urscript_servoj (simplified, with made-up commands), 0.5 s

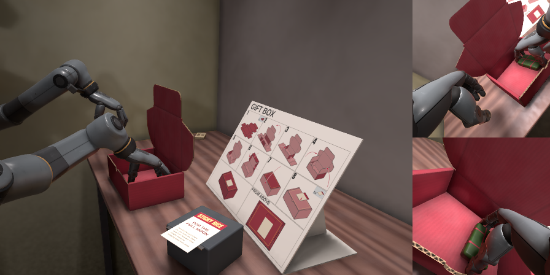R joints 47 30 -57 85 22 -68 64, 669 -64 23, 1 0 -100, 100 -2 1, 89, tips 17 -8 123, 28 99 126, 6 96 125, -17 96 121. L joints 31 28 -18 106 30 -87 19, 629 172 144, 0 0 -100, -96 27 0, 32, tips 17 -23 123, 26 -70 125, 6 -71 124, -15 -71 121. Torso joints 609. Base. Camera 402 -856 429, 49 82 -29, 86 -51 2
right: servoj([0.8140, 0.5297, -1.0015, 1.4844, 0.3821, -1.1908, 1.1179])
right: rq_move(19)
right: set_thumb([0.017, -0.008, 0.123])
right: set_index([0.028, 0.099, 0.126])
right: set_middle([0.006, 0.096, 0.125])
right: set_ring([-0.017, 0.096, 0.121])
left: servoj([0.5381, 0.4901, -0.3143, 1.8497, 0.5180, -1.5111, 0.3241])
left: rq_move(171)
left: set_thumb([0.017, -0.023, 0.123])
left: set_index([0.026, -0.070, 0.125])
left: set_middle([0.006, -0.071, 0.124])
left: set_ring([-0.015, -0.071, 0.121])
set_torso([0.609])
set_base([0.000, 0.000, 0.0000])

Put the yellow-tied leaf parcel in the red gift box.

right: servoj([0.8960, 0.5915, -0.9111, 1.6446, 0.4938, -1.3797, 1.0802])
right: rq_move(17)
right: set_thumb([0.017, -0.007, 0.124])
right: set_index([0.028, 0.100, 0.126])
right: set_middle([0.006, 0.102, 0.125])
right: set_ring([-0.018, 0.102, 0.121])
left: servoj([0.5387, 0.4899, -0.3146, 1.8477, 0.5182, -1.5102, 0.3236])
left: rq_move(170)
left: set_index([0.026, -0.071, 0.125])
set_base([0.000, 0.000, -0.0001])
